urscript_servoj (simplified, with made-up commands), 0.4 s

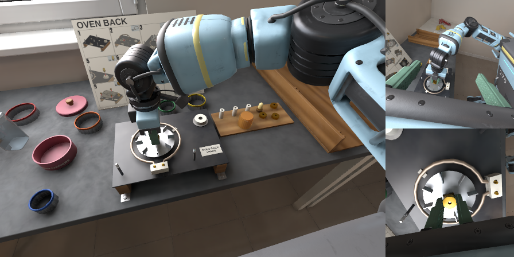R joints 132 6 -114 78 -72 71 161, 538 3 883, 0 0 -100, -100 8 0, 24. L joints 97 42 -19 92 -57 91 -32, 499 209 1220, 0 -95 -32, -100 0 0, 110. Torso joints 384. Base. Head -14 49. Camera 198 -19 1284, 64 -16 -75, -25 -97 0
right: servoj([2.3020, 0.0995, -1.9823, 1.3670, -1.2510, 1.2463, 2.8150])
right: rq_move(199)
left: servoj([1.6923, 0.7270, -0.3270, 1.6044, -1.0012, 1.5861, -0.5549])
left: rq_move(0)
set_torso([0.384])
set_base([0.000, 0.000, 0.0000])
set_head([-0.2512, 0.8500])

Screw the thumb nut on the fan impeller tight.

right: servoj([2.2926, 0.1043, -1.9716, 1.3675, -1.2578, 1.2564, 2.7102])
right: rq_move(173)
